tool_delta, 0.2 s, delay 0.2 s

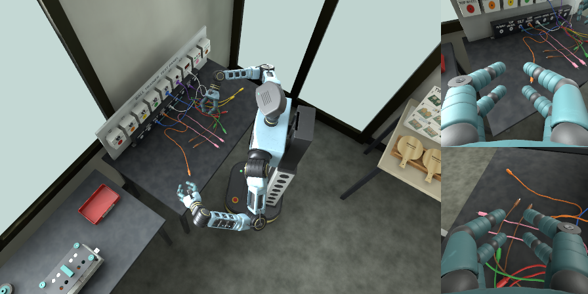R -39 1564 1039, -30 56 -78, -93 0 36, 22, tips 19 -19 131, 19 19 131, -19 19 131, -19 -19 131. L -139 1477 518, -42 43 80, 88 0 47, 22, tips 19 19 131, 19 -19 131, -19 -19 131, -19 19 131. Base. Camera 1731, 2 89 45, 100 -3 0

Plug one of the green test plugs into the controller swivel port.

R466468500536514479499t500499500i500499500r500500500 L500500500500500500501t500500500i500500500r500500500 B500500500
